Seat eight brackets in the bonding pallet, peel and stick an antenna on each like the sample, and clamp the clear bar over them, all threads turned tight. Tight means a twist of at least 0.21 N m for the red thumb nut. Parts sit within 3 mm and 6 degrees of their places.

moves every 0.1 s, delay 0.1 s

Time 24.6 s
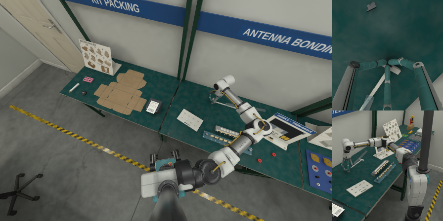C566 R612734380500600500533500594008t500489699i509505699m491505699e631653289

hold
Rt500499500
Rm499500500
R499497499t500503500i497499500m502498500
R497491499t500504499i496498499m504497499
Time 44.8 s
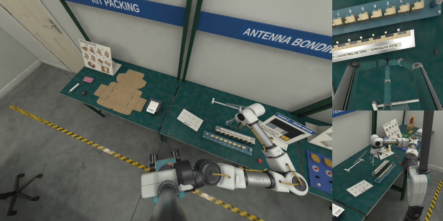C566 R635725316500600500447500585003t500490698i506504699m495503699e646656225

R517500460499454499500
R516499461500454499500e490509463
R517498461500455499500e490507463
R517498461500455500500e488508462
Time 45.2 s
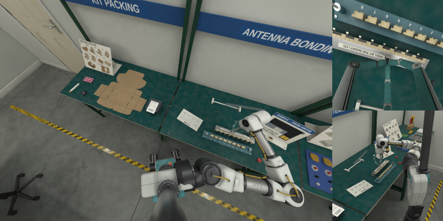C565 R641725304500600500414500550003t500490698i506504699m495503699e643662213

R517496461500455500500e488503465
R517498460500455500500e487502466
R517497461499455499500e486503465
R517498461499455499500e486494466
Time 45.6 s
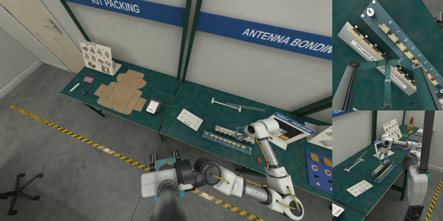C565 R646725293500600501400500504003t500490698i506504699m495503699e639664202

R517497461500455499500e485486466
R517497461500455500500e484486466
R517498462500457500500e484490469
R514505469500464500500e487498478
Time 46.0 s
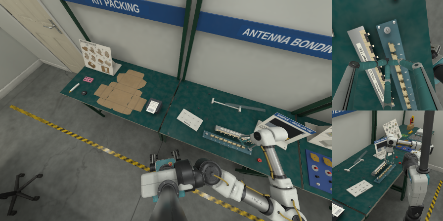C565 R652725281500600500410500457003t500490698i506504699m495503699e635661191

R510512478500474500500
R505512487500485500500
hold
R500502498500497499500
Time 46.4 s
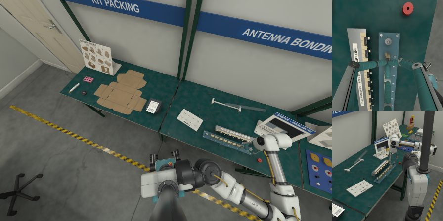C565 R655728274500600500425500434003t500490698i506504699m495503699e631661184

hold
R499499500
hold
hold
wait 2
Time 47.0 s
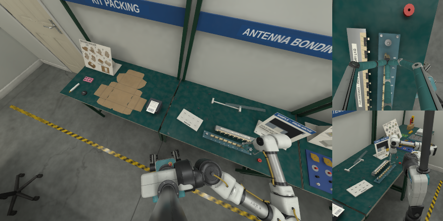C565 R655728274500600500426501433003t500490698i506504699m495503699e631661184

R498499500
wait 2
R499501500
R499503500499500501500
R499504500
R499504500t500501500
R499503500500500500500t500500501i500499499m500500499
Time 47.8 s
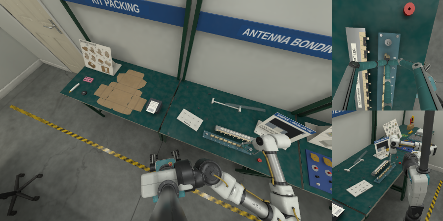C565 R655729274500600500426500433003t500490698i506504699m495503699e631661184

Rt500498501i503501500m496502500
Rt500496501i506503501m493504501
Ri505503501
Rt500498500
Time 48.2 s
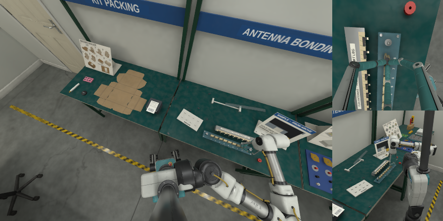C565 R655730274500600500426500433008t500488700i509505699m491505699e631661184

hold
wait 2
R496491509500506500500
R492484520500512500500e511500517
R487484538500523500500e520499535
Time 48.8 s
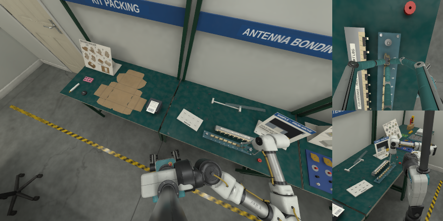C565 R655730274500600500425500434014t500486700i512507700m488507700e631660185

R482489553500532500500e525500547
R479494564500538500500e528497558
R476497569500541500500e527496565
R475498571500543500500e524496567
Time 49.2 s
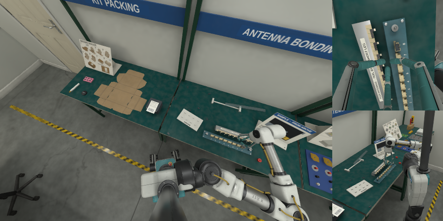C565 R651726288500600500409500458014t500486700i512507700m488507700e638660197

R475498572500544500500e521493571
R475498572500544500500e517493572
R475498572501544499500e512491572
R475498571501544499500e508492572
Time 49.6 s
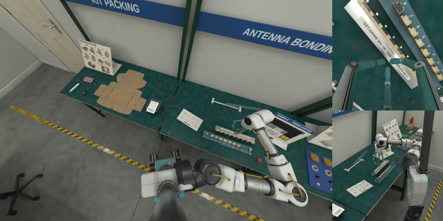C566 R643726310499600499400499503014t500486700i512507700m488507700e645659218

R475498571501544499500
R475498571501544500500
R476498570501544500500
R476498570501544500500
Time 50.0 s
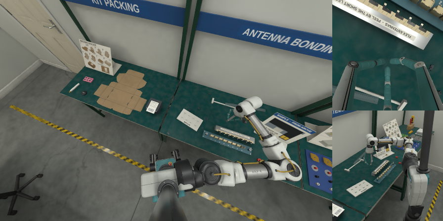C566 R636726333500600500412500548014t500486700i512507700m488507700e646656241

R476498571501544500500
R475498571501544500500
R475498571501544500500
R475498570501544500500
